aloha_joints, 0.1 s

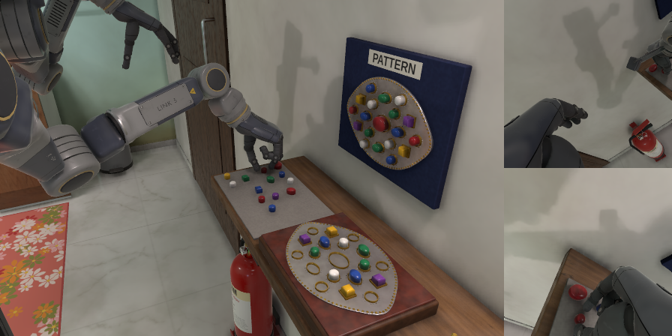R joints -75 53 58 70 -63 -69 32, 524 103 20, 0 0 -100, 99 -17 0, 8, tips 15 30 125, 15 64 125, 6 43 74, -10 41 66, -21 39 60. L joints -89 -66 137 129 80 -107 21, 334 341 232, 0 0 -100, -100 0 0, 96, tips 15 12 123, 21 -106 124, 4 -106 125, -13 -107 122, -28 -104 102. Torso joints 568. Base. Camera 227 -611 424, 31 83 -47, 93 -37 -4
[-1.555, -1.160, 2.392, 2.256, 1.401, -1.869, 0.368, 1.00, 0.015, 0.012, 0.123, 0.021, -0.106, 0.124, 0.004, -0.106, 0.125, -0.013, -0.107, 0.122, -0.028, -0.104, 0.102, -1.302, 0.933, 1.012, 1.222, -1.097, -1.207, 0.554, 0.09, 0.015, 0.030, 0.125, 0.015, 0.064, 0.125, 0.006, 0.043, 0.074, -0.010, 0.041, 0.066, -0.021, 0.039, 0.060, 0.568, 0.000, 0.000, 0.000]

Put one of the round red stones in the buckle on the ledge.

[-1.555, -1.159, 2.392, 2.256, 1.400, -1.869, 0.368, 1.00, 0.015, 0.012, 0.123, 0.021, -0.106, 0.124, 0.004, -0.106, 0.125, -0.013, -0.107, 0.122, -0.028, -0.104, 0.102, -1.302, 0.924, 1.010, 1.209, -1.104, -1.199, 0.577, 0.09, 0.015, 0.029, 0.125, 0.015, 0.064, 0.126, 0.006, 0.043, 0.075, -0.010, 0.040, 0.066, -0.021, 0.039, 0.060, 0.568, 0.000, 0.000, 0.000]
